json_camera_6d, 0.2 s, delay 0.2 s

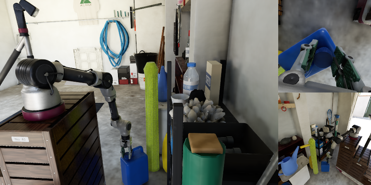R -94 475 1441, 4 95 30, -97 -4 26, 44. Camera 1208, -5 -95 -31
{"arm": {"position": [-0.094, 0.475, 1.441], "rotation": [-0.256, 0.303, -0.918, -0.966, -0.041, 0.256], "gripper": 0.044}}

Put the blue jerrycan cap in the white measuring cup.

{"arm": {"position": [-0.092, 0.475, 1.440], "rotation": [-0.131, 0.303, -0.944, -0.991, -0.001, 0.137], "gripper": 0.038}}
